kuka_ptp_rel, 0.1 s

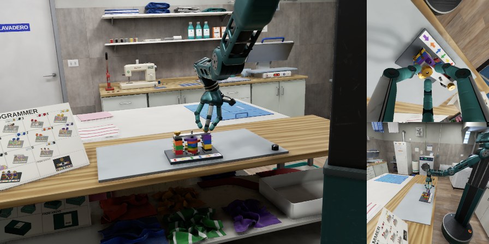R joints 46 44 46 -23 -85 -102, 446 -379 135, 15 24 -96, 51 81 28, 34, tips 0 -26 153, 22 13 152, -22 12 152. Torso joints 836. Base. Camera -143 789 473, 50 -83 -23, -86 -50 -5

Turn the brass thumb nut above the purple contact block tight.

PTP_REL {A1 0.01, A2 0.26, A3 -0.54, A4 2.60, A5 4.05, A6 -11.51}
